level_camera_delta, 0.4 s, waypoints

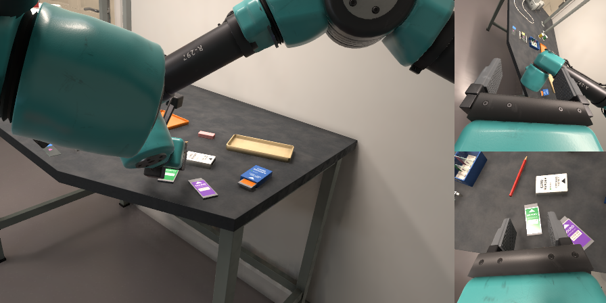R -95 337 662, 8 58 81, 99 0 -10, 58. L -160 127 390, -42 30 85, 64 -56 52, 94. Camera 391, 4 42 91, 100 -10 0

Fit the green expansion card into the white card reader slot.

R501533500500500500488 L500500500
